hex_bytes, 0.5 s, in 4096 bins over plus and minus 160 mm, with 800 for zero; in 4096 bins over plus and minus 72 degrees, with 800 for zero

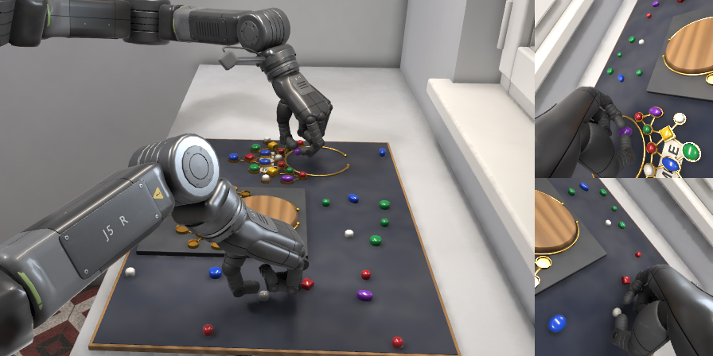R 2 472 560, 0 100 0, 95 0 31, 6, tips 18 32 106, 18 63 108, 7 43 74, -10 40 66, -22 39 59. L 60 452 910, 0 100 0, -72 0 70, 2, tips 17 -35 106, 18 -58 108, 6 -45 63, -10 -42 56, -22 -42 51. Base. Camera 491, 0 48 88, 100 -1 0

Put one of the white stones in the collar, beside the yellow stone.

800800800800800800EF0800800800800800800800800800800800800800800800CCE85F8398017FCB7CFFF8008008008008008008008008008057EA7F7800800800800800800
